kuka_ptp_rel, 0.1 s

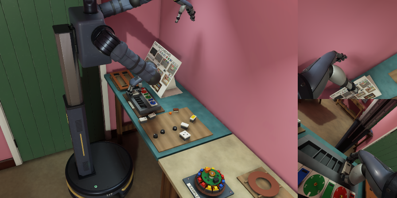R joints 46 9 -87 77 85 -91 -113, 307 5 858, -3 0 -100, -100 -2 3, 36, tips 16 21 124, 23 73 125, 6 72 125, -10 43 56, -22 42 51. L joints 103 1 -69 68 60 -98 61, 607 -66 1371, 0 0 -100, -100 0 0, 96, tips 15 12 123, 21 -106 124, 4 -106 125, -13 -107 122, -28 -104 102. Torso joints 860. Base. Camera -242 -1384 1853, 35 74 -57, 91 -41 3

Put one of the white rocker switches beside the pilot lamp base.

R: PTP_REL {A1 0.01, A2 0.16, A3 0.02, A4 0.29, A5 0.01, A6 -0.03, A7 0.12}
R: GRIP(22.9)
R: SET_thumb({thumb_x -0.5, thumb_y -11.0, thumb_z 2.5})
R: SET_index({index_x 0.6, index_y 6.0, index_z 1.0})
R: SET_middle({middle_x 0.1, middle_y 6.0, middle_z 1.5})
